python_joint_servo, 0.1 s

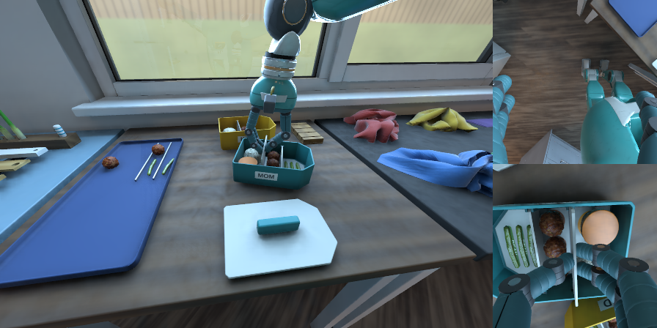R joints 55 87 -61 121 81 -68 15, 375 -336 74, 7 5 -100, 82 56 9, 0, tips 0 -8 145, 12 7 146, -12 7 146. L joints 126 88 -73 121 -50 104 -24, 298 239 424, 0 0 -100, 0 -100 0, 126, tips 0 75 145, 12 -74 147, -12 -74 147. Torso joints 476. Base. Head -46 36. Camera 169 -63 265, 57 -58 -58, -72 -70 0
right.servo_j([0.957, 1.521, -1.067, 2.109, 1.411, -1.182, 0.255])
right.gripper.move(0.000)
right.move_thumb(0.000, -0.008, 0.145)
right.move_index(0.012, 0.007, 0.146)
right.move_middle(-0.012, 0.007, 0.146)
left.servo_j([2.194, 1.534, -1.270, 2.115, -0.870, 1.818, -0.411])
left.gripper.move(0.126)
left.move_thumb(0.000, 0.075, 0.145)
left.move_index(0.012, -0.074, 0.147)
left.move_middle(-0.012, -0.074, 0.147)
torso.move(0.476)
base.move(0.000, 0.000, 0.000)
head.move(-0.799, 0.622)

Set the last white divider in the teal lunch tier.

right.servo_j([0.943, 1.507, -1.075, 2.100, 1.388, -1.170, 0.258])
right.move_thumb(0.000, 0.007, 0.137)
right.move_index(0.012, -0.004, 0.141)
right.move_middle(-0.012, -0.006, 0.140)
